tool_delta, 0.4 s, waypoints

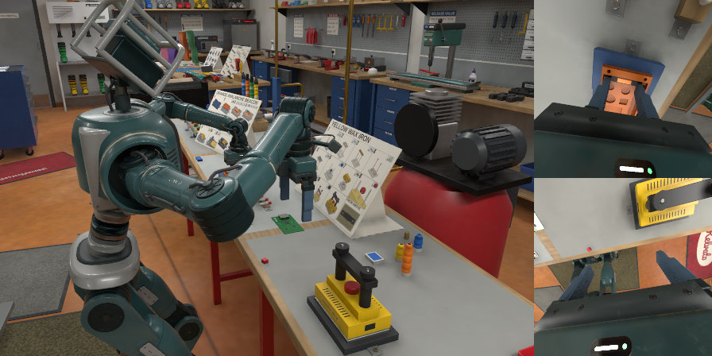R 59 391 854, 0 100 0, 34 0 -94, 110. L -110 589 1525, 0 100 0, -94 0 -34, 43. Base. Camera 622, 0 36 93, 100 1 0

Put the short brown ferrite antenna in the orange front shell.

R500500500 L501500500500500500515 B500500500
